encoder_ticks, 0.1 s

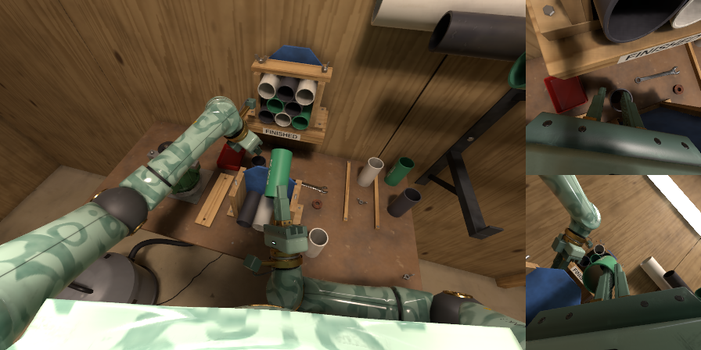R joints 22 21 -87 101 -71 -98 64, 362 -20 266, 86 12 49, -40 -41 82, 6. L joints 47 10 -41 71 63 -87 17, 590 57 153, 34 -31 -89, -68 -73 0, 28. Torso joints 416. Base. Head 3 54. Camera 115 4 664, 59 3 -81, 5 -100 0
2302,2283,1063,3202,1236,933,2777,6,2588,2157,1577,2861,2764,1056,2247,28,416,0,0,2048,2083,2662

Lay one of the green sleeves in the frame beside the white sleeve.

2252,2235,1053,3169,1296,926,2602,0,2589,2156,1575,2855,2762,1056,2247,28,416,0,0,2048,2085,2663
